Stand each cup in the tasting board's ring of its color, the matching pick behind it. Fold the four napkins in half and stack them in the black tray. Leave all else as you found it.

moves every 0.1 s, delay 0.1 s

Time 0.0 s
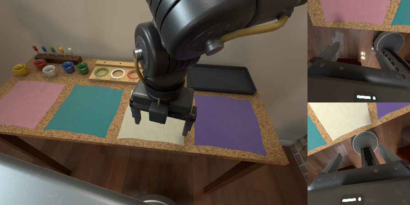C551 R503584297500600500596500472110e563497294 L355600309500600500596500473110e356503253 E516551

hold
R502500500
R504500501500501500500
R512501502500505500500
R522501504500509500500
R532502507500512500500
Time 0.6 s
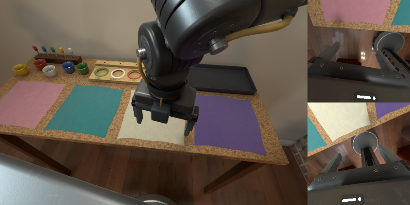C551 R505584297500600500595500469110e565497295 L355600309500600500596500472110e356503253 E516551

R538502508500514500500
R541503508500516500500
R542503509500516500500e537496489
R542503509500516500500e535492484
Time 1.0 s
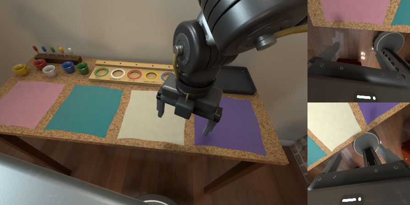C551 R517585300500600500589500454110e579499294 L355600309500600500596500472110e355503253 E516551

R541502508500516500500
R541502508500516500500
R542502509500516499500
R542503509500516499500
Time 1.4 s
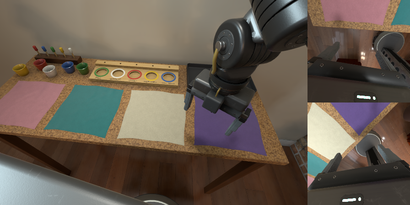C551 R534586303499600500576500435110e594498288 L355600309500600500596500472110e356503253 E516551

R540503508500516500500
R539503504500516500500e529500482
R537502499500516500500e524493478
R534502495500516499500e523495479
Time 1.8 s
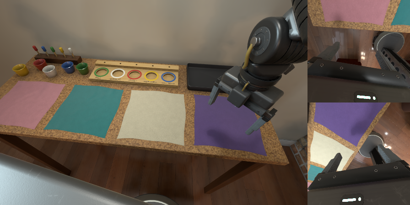C551 R550587306499600500560500420110e607501282 L355600309500600500596500472110e355503253 E516551

R531503491500516499500e524502482
R530503490500516500500e525505482
R530503490500516500500e525505481
R531503490500516500500
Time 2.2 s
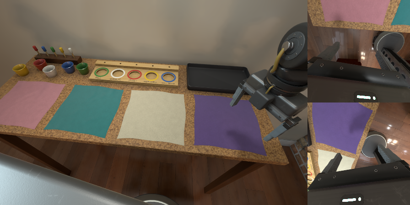C551 R565589303500600500537500407110e617501274 L355600309500600500596500472110e356503253 E516551

R531503490500516500500
R530503490500516500500
R530503489500516499500e517499475
R531503489500516499500e515496474
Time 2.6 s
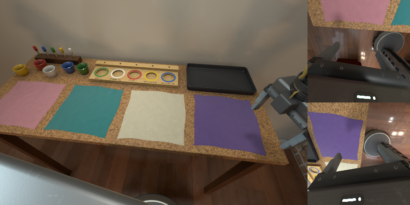C551 R578590299499600500515500401110e627504266 L355600309500600500596500472110e355503253 E516551

R530502490500516500500e517501474
R530503490500516500500e519507476
R531504490500516500500
R529503491500515499500
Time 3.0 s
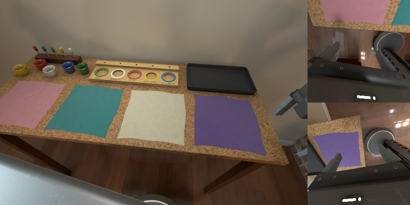C551 R590591295500600500493500400110e634504255 L355600309500600500596500472110e356503253 E516551

R526502491500513500500
R518501493500509500500
R510501496500506500500
R505501499
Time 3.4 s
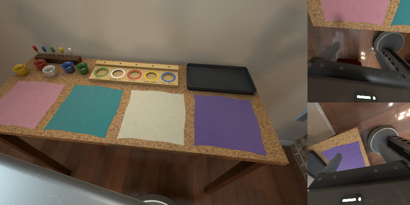C551 R600592292499600500475500403110e640508247 L355600309500600500596500472110e355503253 E516551

hold
R500500500
hold
hold
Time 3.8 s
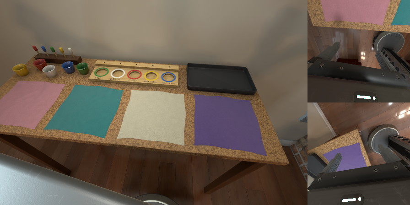C551 R601592291500600500472500404110e641509246 L355600309500600500596500472110e355503253 E516551

B500500501
B500500507
B500500517
B500500530
R499499501 L499500499 B500500541
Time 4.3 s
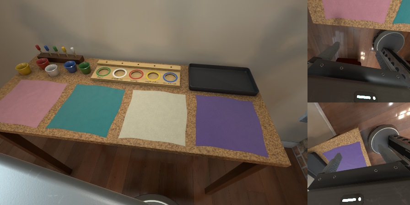C551 R601592291500600500473500404110e641509246 L355600309500600500596500472110e355503253 E516551

B500500551
L499500499 B500500559
R499500500 L499500499 B500500566
B500500572
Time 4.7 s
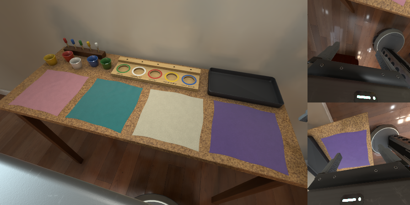C551 R601592292500600500473500404110e641509246 L355600309500600500596500472110e355503252 E516551

B500500575
L500500499 B500500577
R500500500 B500500578
B500500576
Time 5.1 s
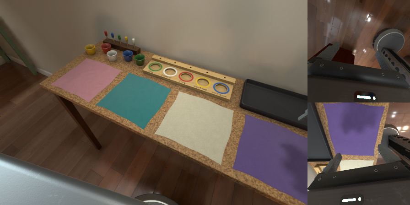C551 R601592292500600500473500404110e641509247 L355600308500600500596500472110e356503252 E516551

B500500572
B500500567
B500500560
B500500551
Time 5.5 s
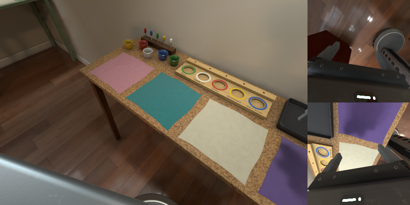C551 R601592292500600500473500404110e640509250 L355600308500600500596500472110e355503249 E516551

R501500499 B500500541
L501499501 B500500531
B500500519
R501500499 L501500501 B501500508
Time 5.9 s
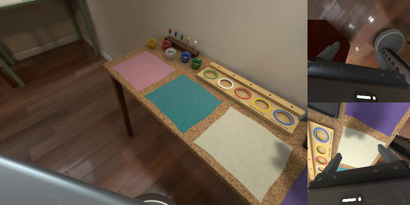C551 R601592291500600500473500404110e641509247 L355600309500600500596500472110e356503252 E516551

L501500501 B509500501
B523500499
B538500499
B549500500
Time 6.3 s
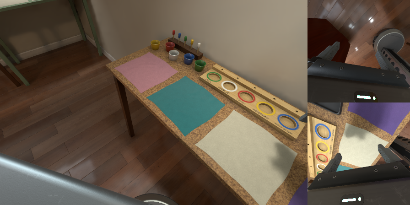C550 R601592292500600501473500404110e642509250 L355600309500600501596500472110e356503256 E516551

B554500500
B553500500
B547500500
R500499497 B535500501
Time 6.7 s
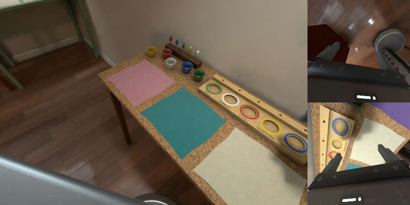C551 R601592291500600500473500404110e641509245 L355600309500600500596500472110e355503252 E516551

B520500500
B506500497
B500500488
B499500476
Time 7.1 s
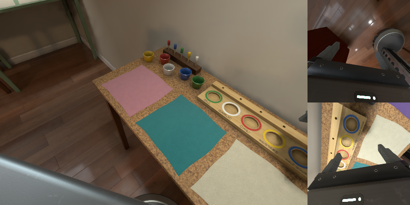C551 R601592291500600499473499404110e641509245 L355600308500600500596500472110e355503251 E516551

L502500501 B500500463
R502502502 L503500504 B500500451
B500500441
R501500498 L501499500 B500500433
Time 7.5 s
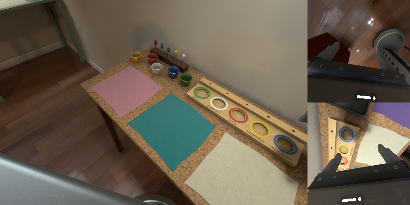C551 R601592291500600500473500404110e641509246 L355600309500600500596500472110e356503252 E516551

B500500429
B500500426
B500500424
R500500500500501500500 B500500426
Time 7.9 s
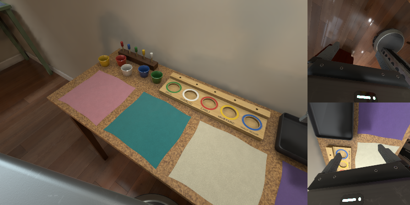C551 R602592291500600500473500404110e641509246 L355600309500600500596500472110e355503253 E516551

B500500430
B500500436
B500500444
B500500453
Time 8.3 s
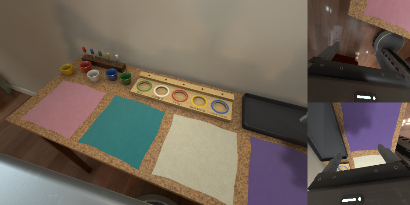C551 R602592291500600500472500404110e641509246 L355600309500600500596500472110e355503253 E516551

R499500501 B500500465
L499500499 B500500478
R499499501 B500500491
R499499501500499499500 L498500498
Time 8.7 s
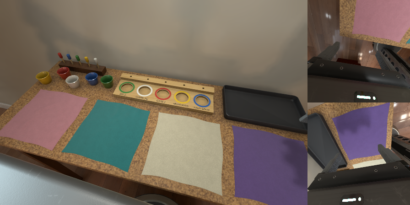C551 R601592291500600500472500404110e641509246 L355600309500600500596500472110e355503253 E516551

hold
hold
hold
hold
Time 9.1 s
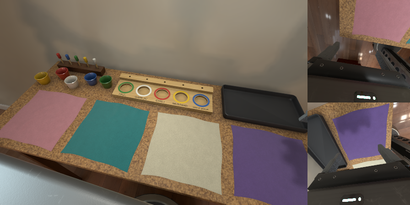C551 R601592291501600500473500404110e641508246 L355600309500600500596500472110e356503253 E516551

L503500502500501500500
L506500505500502500497
L515501512501504499500
L524501519502506498494
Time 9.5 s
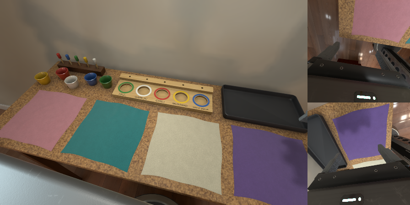C551 R601592291500600500473500404110e641509247 L356600310500600500596500471109e355503253 E516551

L533501525503509498500
L537501528503510498497
L539501530503511498500
L539501530503511497497
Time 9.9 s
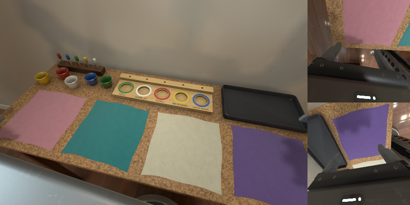C551 R601592291500600500473500404110e641509247 L368600319502600503592499461100e354505261 E516551

L539501530503510497500
L539501530503510497496
L539501530504511497500
L539501530504511497497e509502533
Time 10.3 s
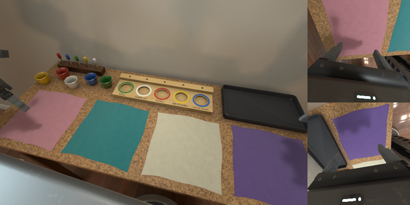C551 R601592291501600500473500404110e641508247 L384600331507600506585498448093e354510274 E516551

L539501530503510497500
L539501530503510498497
L539501530504511498500
L539500530504511497496
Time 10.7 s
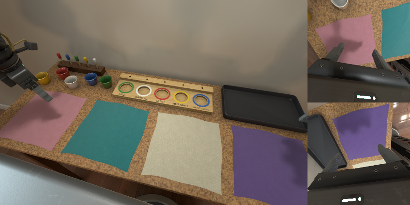C551 R601592291501600500473500404110e641509247 L400601343511599509576498436087e360509289 E516551

L539500531504511497500
L539500531504511497497
L539500530504511497500
L539500530503510497497
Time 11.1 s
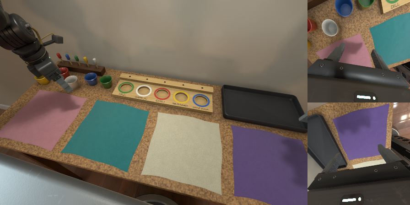C551 R601592291501600500473500404110e641509247 L416602355516598512565499424080e370506302 E516551

L537502531503509498500
L536506531503508498500
L532511531503506498500
L529516531
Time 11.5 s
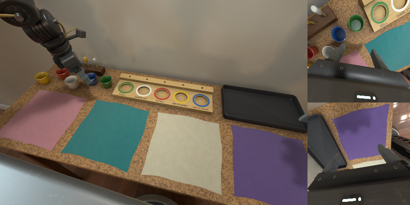C551 R601592291501600500473500404110e641509247 L431603367520597513555499417077e382505315 E516551

L524519530
L520518526501501500500
L513513518
L507506510
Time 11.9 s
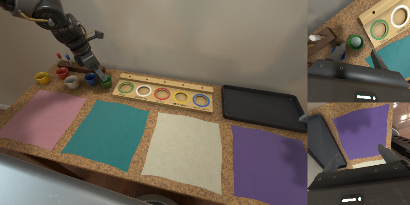C551 R601592291501600500473500404110e641508246 L442610378522597513552500415077e394509326 E516551

L502501504
hold
L499500500
hold
